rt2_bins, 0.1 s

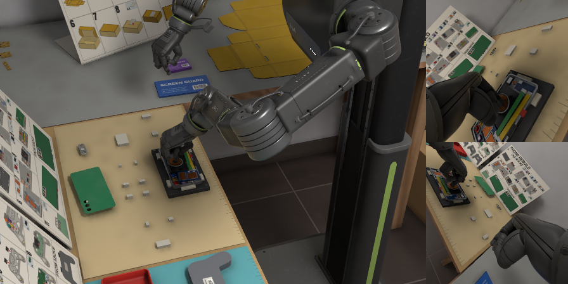R 391 -268 127, 0 0 -100, 93 37 0, 0, tips 18 37 68, 15 40 104, 6 36 63, -9 34 55, -19 33 50. L 445 -11 34, 0 0 -100, -94 35 0, 0, tips 18 -37 67, 15 -35 103, 5 -37 63, -9 -33 56, -19 -32 50. Base. Camera 749 1248 1084, -24 -75 -61, -95 31 0

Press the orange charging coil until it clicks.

0 128 128 128 128 128 128 255 128 128 128 128 128 128 128 128 128 128 128 128 128 128 128 128 128 128 128 128 128 255 128 128 128 128 128 128 128 128 128 128 128 128 128 128 128 128 128 128
